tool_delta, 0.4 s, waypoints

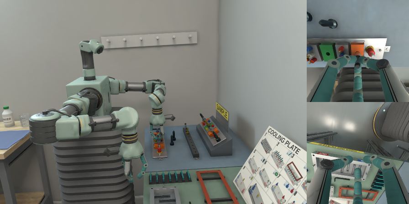R -108 517 867, 0 100 0, 29 0 96, 30, tips 0 -22 147, 20 12 147, -20 12 147. L -1 566 1360, 0 100 0, 52 0 -86, 7, tips 0 11 146, 10 -6 146, -10 -6 146. Base. Camera 1502, -1 25 97, 100 6 0

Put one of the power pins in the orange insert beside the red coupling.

R500500500500500500501i500500500m501500500 L500500513500500500493t500491495i488506492m513507492 B500500500
